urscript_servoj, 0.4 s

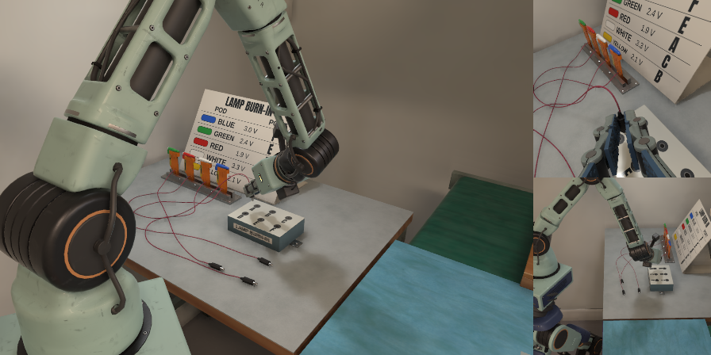R joints 58 35 -14 121 90 56 27, 390 -370 113, 79 5 -61, 11 -99 6, 10. Torso joints 282. Camera -408 -28 554, 82 -38 -43, -41 -91 2
servoj([1.0192, 0.6034, -0.2377, 2.1143, 1.5630, 0.9824, 0.4760])
rq_move(237)
set_torso([0.282])

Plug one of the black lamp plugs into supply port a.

servoj([1.1552, 0.8224, -0.1451, 2.0236, 1.7510, 1.2226, 0.3232])
rq_move(255)
